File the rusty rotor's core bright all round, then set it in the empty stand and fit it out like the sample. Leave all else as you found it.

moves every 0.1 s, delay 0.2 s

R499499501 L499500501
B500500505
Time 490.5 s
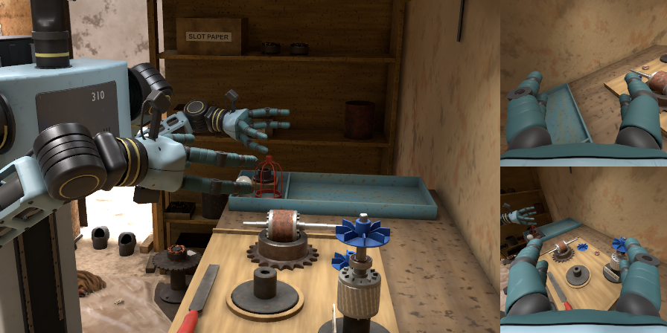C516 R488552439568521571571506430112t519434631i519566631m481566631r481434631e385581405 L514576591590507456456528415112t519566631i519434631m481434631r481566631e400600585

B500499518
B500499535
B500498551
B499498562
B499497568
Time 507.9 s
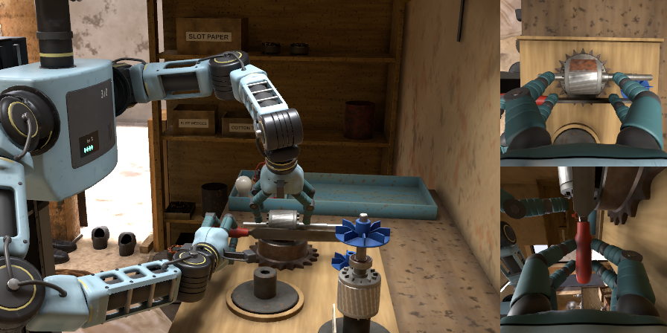C516 R486612514522506597501600494015t518485629i519516630m481517630r481483630e417591411 L517604520506588548599499490080t519548631i519452631m481452631r481548631e488539564

hold
hold
R499499501
hold
Rt500531483i500454460m500452456r500548457
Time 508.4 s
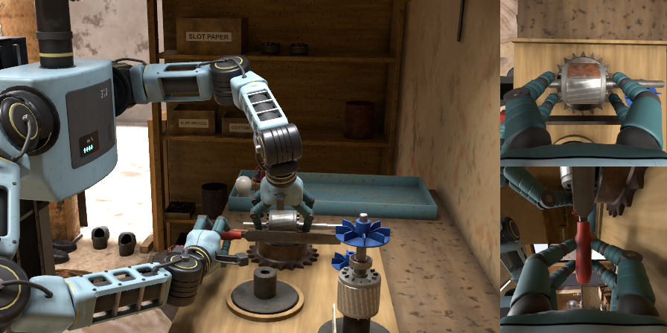C516 R483612512521506598501600494015t518485629i519516630m481517630r481483630e415591410 L517608522506587549599499490080t519548631i519452631m481452631r481548631e488541564

hold
R499499502 L499500502
L500500503
R499499502
hold
L499499501
hold
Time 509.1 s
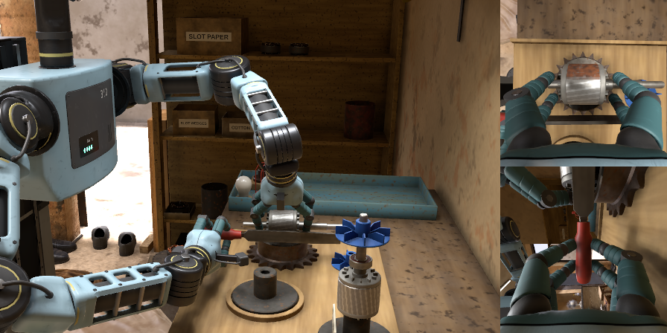C516 R483612512521506598501600494015t518485629i519516630m481517630r481483630e415591410 L517608522506587549599499490080t519548631i519452631m481452631r481548631e488541565

hold
R499501501501501498500 L498500501500500499500t500495500i500505500m500505500r500495500
R500502501502501497500 L498501502
Lt500495500i500505500m500505500r500495500
L499500502500500499500t500495500i500505500m500505500r500495500
R499500501501500499500 Lt500495500i500505500m500505500r500495500
Lt500495500i500505500m500505500r500495500
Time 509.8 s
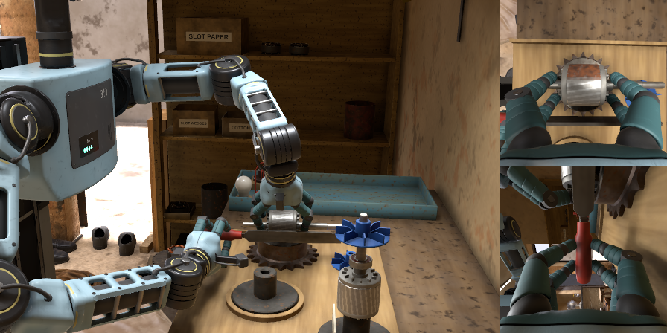C516 R484612512522504597503600496015t518485629i519516630m481517630r481483630e414592411 L517608522507587549599498490071t519543631i519456631m481456631r481544631e488541565

Lt500499500i500505500m500505500r500495500
Lt500493500i500511500m500511500r500489500
Lt500476496i500536492m500536492r500465492
R499498501498500500500 L499499501498500500500t500461488i500555477m500555477r500445477
R498494502493500501500 L499496502492500501500t500457484i500559469m500559469r500440469
R498490503486500501500 L499492504485500502500i500559469m500559469
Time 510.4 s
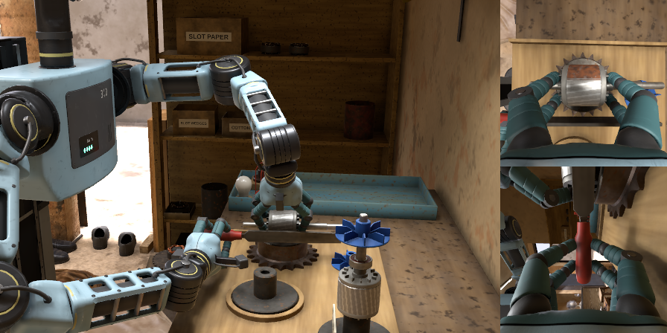C516 R484613512522503597503600496015t518485629i519516630m481517630r481483630e414592411 L517608522508587550599497490062t519539631i519461631m481461631r481539631e488541565

R497486504479501502500 L499490505479500502500r500442469
R496483505475501502500 L499490506475501503500t500459485
R494481506472501503500 L499491507472501503500m500559468
R493479507470501503500e546432491 L499492507469501504500
R492479509468501503500e544445503 L500493508466501504500
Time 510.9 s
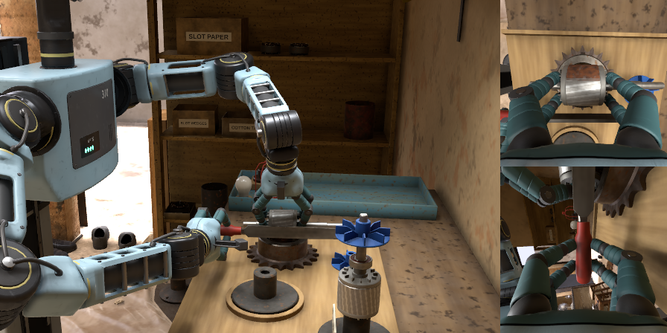C516 R483609513522528593500596471015t518485629i519516630m481517630r481483630e426574403 L517607523505597525599498489060t519538631i519461631m481461631r481538631e489540583

R492480512466502503500e544461515 L500493509465501504500
R491482514464503503500e550470527 L500495510464501504500
R490482516464503502500e556468539 L500496509463500504500
R487483518464502502500 L500498509463501504500
R485485521464502503500 L500498508463501504500
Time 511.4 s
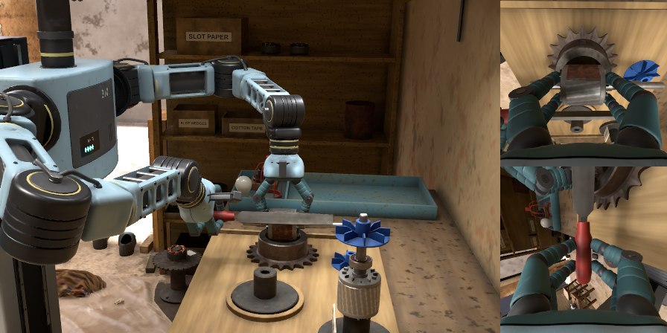C516 R479602517521570569495571430015t518485630i519516630m481517630r481483630e446555409 L517607525499597475599498489060t519538631i519461631m481461631r481538631e482547610

R483488522465501504500 L500498508464501504500
R481490522467501504500 L500499507466500504500
R480492521469501503500 L501502507468500504500
R480494520471501503500 L501504505471500503500
R481496518475500503500 L501506504473500503500
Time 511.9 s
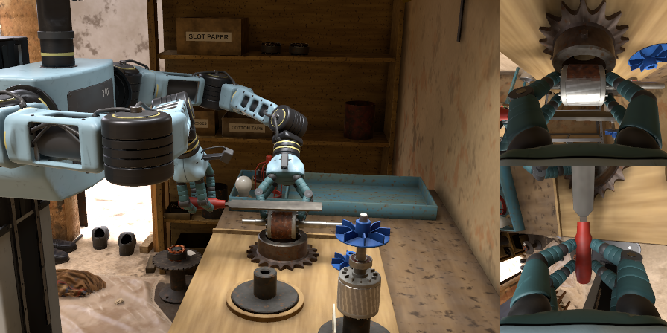C516 R473598525518595524490527404015t518484630i519516630m481517630r481483630e466540439 L517607527493571430599499488060t519537631i519461631m481461631r481538631e470559624

R483497515479500503500 L500505503477499502500
R487498510486500501500 L500503502485499501500
R492498505493500500500 L499498501
Ri500454461r500548456 L499497500498500500500
L499497500
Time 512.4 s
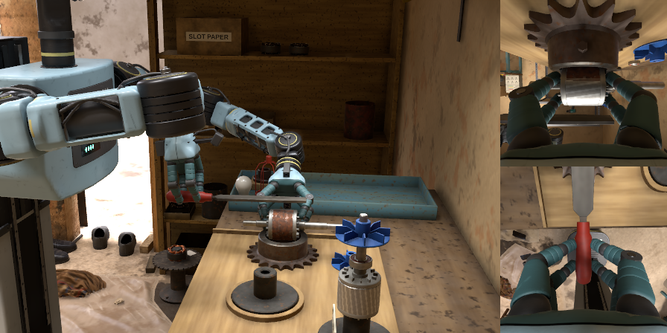C516 R467597531515599492489494401015t518484630i519516630m481517630r481483630e469535461 L518610529491543410599498489060t519537630i519461631m481461631r481538631e465568626

hold
hold
hold
R498499498
R497499498
hold
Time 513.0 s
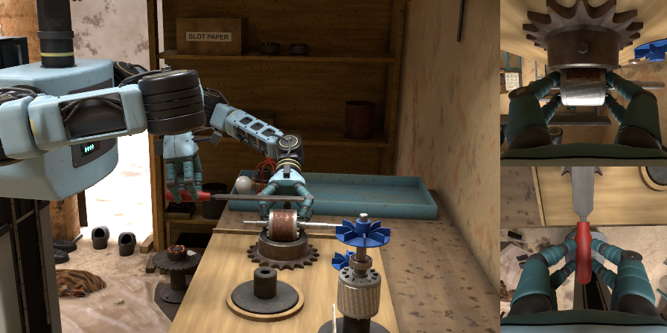C516 R466597531515599492489493401015t518484630i519516630m481517630r481483630e469535461 L518610529491543410599499489060t519537630i519461631m481461631r481538631e465568626

hold
hold
R499498498498499500500 L498498500t500468491i500549481m500549481r500453481
R500499498496497500500 Lt500489499i500518498m500518498r500482498
R500501500494497501500 Lt500501500i500499500m500499500r500501500
R499504502493498500500 L498497501t500503500i500497500m500497500r500503500
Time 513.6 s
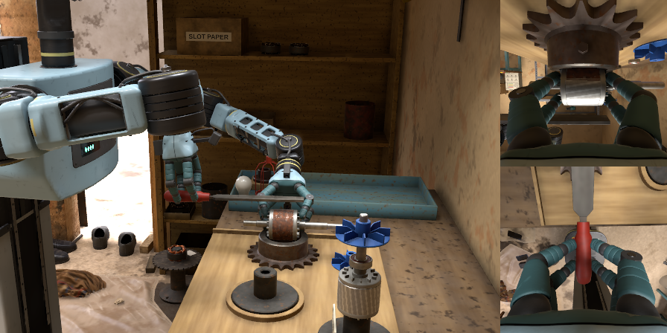C516 R466597531514599491490492401015t518484630i519516630m481517630r481483630e469535461 L518610529491543410599499489061t519538631i519461631m481461631r481538631e465568626

R498503502494500500500 Lt500505500i500495500m500495500r500505500
Lt500510500i500491500m500490500r500509500
L499500500m500493500r500509500
Lt500505501i500496500m500496500r500506500
Lt500501500r500502499
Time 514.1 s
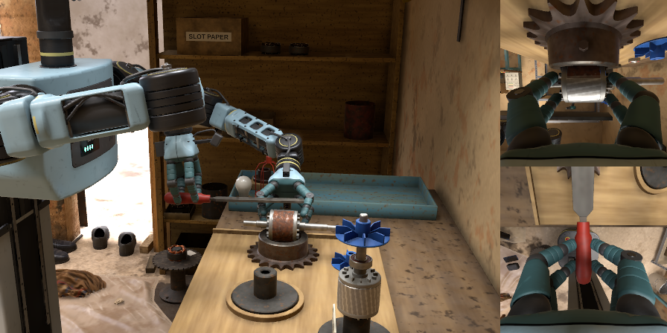C516 R466598531514598483492484402015t518484630i519516630m481517630r481483630e469535465 L518609529491542410599498489076t519546631i519454631m481454632r481545632e465568626

Lr500499500
hold
L498499499r500499500
L498499498
hold
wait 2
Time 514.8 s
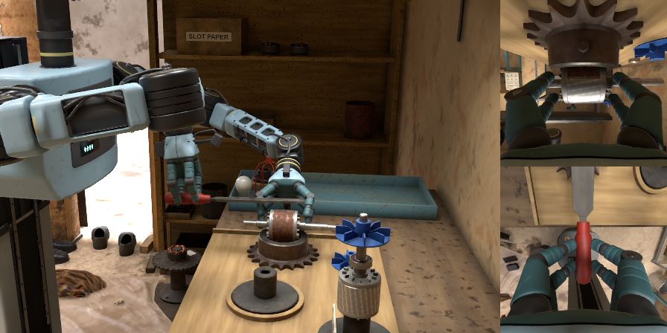C516 R466598531514598483492484402015t518484630i519516630m481517630r481483630e469535465 L518609529491542410599499489081t519548631i519451631m481452632r481548631e465568626

R500501501497501501500 L500495508500499501500
R501503502494502503500 L501491516500499502500
R500507502493502504500 L502488523500499502500
R500508501494502505500 L502488523
R499507499496501507500t501531483i499454462r499548455 L501491517
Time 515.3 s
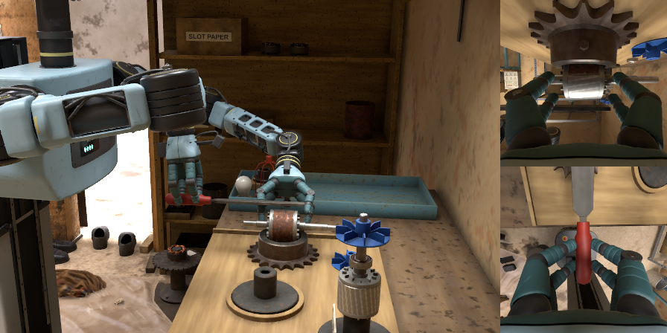C516 R467600532510597478491478403015t518484630i519516630m481517630r481483630e469536469 L518607533491542410599500490081t519548631i519451631m481452632r481548631e464566628

R502504498500501508500 L500494509501500500500
R513502494508501505500 L499495501504500500500
R527500489516501502500 L499495498507500500500
R537501484522501500500 L499495496509500499500
R541501482525501499500 L499494495510500499500
